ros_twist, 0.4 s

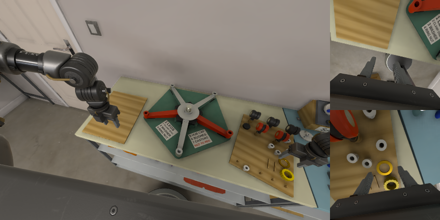R 417 -578 52, 0 -1 -100, -38 -92 1, 70. L 399 310 203, 0 1 -100, -12 -99 -1, 51. Base. Head 9 52. Camera 124 11 714, 61 10 -79, 16 -99 0

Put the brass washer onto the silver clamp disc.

right_twist: {linear: {x: 0.001, y: 0.001, z: -0.013}, angular: {x: 0.00, y: 0.00, z: 0.00}}
right_gripper: {position: 0.070}
left_twist: {linear: {x: 0.000, y: -0.001, z: 0.000}, angular: {x: 0.00, y: 0.00, z: 0.00}}
left_gripper: {position: 0.051}
cmd_vel: {linear: {x: 0.000, y: 0.000}, angular: {z: 0.000}}
head: {pan: 0.00, tilt: 0.00}
